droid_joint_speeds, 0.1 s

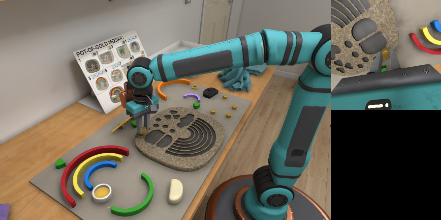R joints -43 -4 111 1 73 43, 453 376 81, -1 1 -100, -1 100 1, 21. Camera -124 783 645, 61 -55 -57, -65 -76 2

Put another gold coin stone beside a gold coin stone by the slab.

[0.18, 0.03, 0.08, 0.00, -0.11, -0.18, 1.00]
